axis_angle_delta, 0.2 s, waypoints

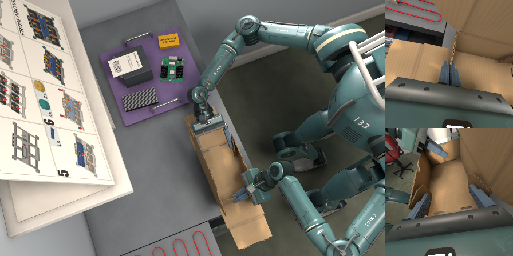R 517 -77 862, -5 86 -51, 100 6 0, 94. L 509 106 857, 68 4 -73, 6 -100 0, 3. Base. Camera 688 388 2301, -7 -37 -93, -95 30 -4

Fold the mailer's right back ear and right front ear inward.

right position: 0.0 0.3 -0.1; gripper: 9.4
left position: 0.0 -0.1 -0.2; rotation: 0.77 0.61 -0.16 0.4; gripper: 0.0
base: 0.0 0.0 0.0
